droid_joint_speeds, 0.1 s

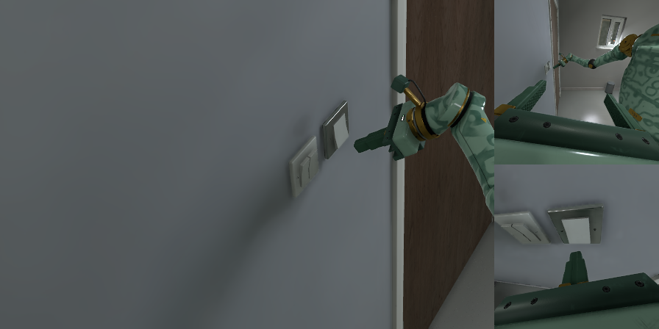R joints 22 49 40 48 -134 82 -90, 447 -722 1224, 85 5 -53, 7 -100 1, 0. L joints 48 23 -27 83 -89 103 -103, 445 62 1413, -29 -95 -7, -94 30 -16, 110. Torso joints 608. Camera 87 378 2183, 37 -67 -65, -91 -39 -12

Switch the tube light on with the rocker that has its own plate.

[0.50, 0.08, -0.29, -0.58, 0.01, -0.15, -0.20, 1.00, 0.01, 0.00, 0.00, -0.01, 0.00, 0.00, 0.00, 0.00, 0.000]
